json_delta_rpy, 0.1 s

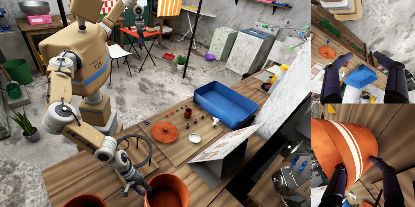R 494 -624 105, 57 -16 -80, -78 19 -59, 8, tips 0 -3 144, 0 21 149. L 314 254 429, 12 1 -99, 0 100 1, 51, tips 0 35 146, 0 -33 147. Base. Camera 495 -928 907, -2 76 -65, 99 10 9

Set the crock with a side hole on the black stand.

{"right": {"position": {"x": 0.1, "y": 0.5, "z": 5.5}, "grip": 0.00}, "left": {"position": {"x": -0.4, "y": 0.3, "z": 0.0}}}
